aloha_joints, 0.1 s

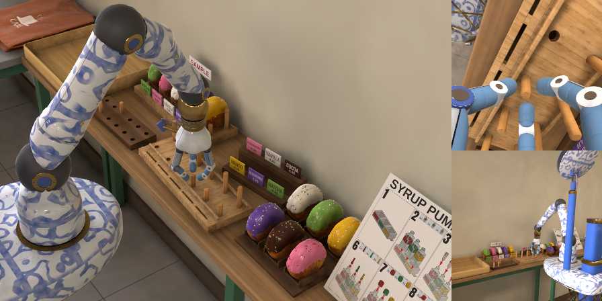R joints 24 26 29 122 -21 36 23, 442 9 66, 0 1 -100, 100 -6 0, 24, tips 0 -20 146, 18 10 146, -17 10 146. Torso joints 509. Base. Camera -320 -1092 1170, 49 62 -61, 80 -60 3
[0.410, 0.457, 0.504, 2.128, -0.359, 0.635, 0.404, 0.17, 0.000, -0.020, 0.146, 0.018, 0.010, 0.146, -0.017, 0.010, 0.146, 0.509, 0.000, 0.000, 0.000]

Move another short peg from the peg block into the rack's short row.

[0.459, 0.378, 0.587, 2.101, -0.300, 0.742, 0.380, 0.18, 0.000, -0.021, 0.146, 0.018, 0.009, 0.146, -0.017, 0.010, 0.146, 0.509, 0.000, 0.000, 0.000]
